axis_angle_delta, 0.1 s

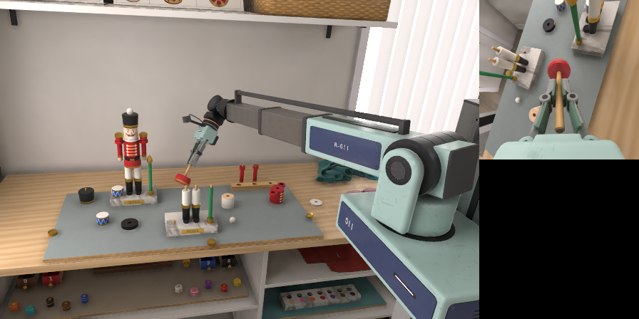R 432 -682 156, 49 44 -75, 34 -89 -31, 9. Base. Camera 585 594 705, -23 -89 -38, -97 23 6

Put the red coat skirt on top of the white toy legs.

position: 0.4 1.8 1.7; rotation: 0.67 -0.74 0.03 15.7; gripper: 0.0
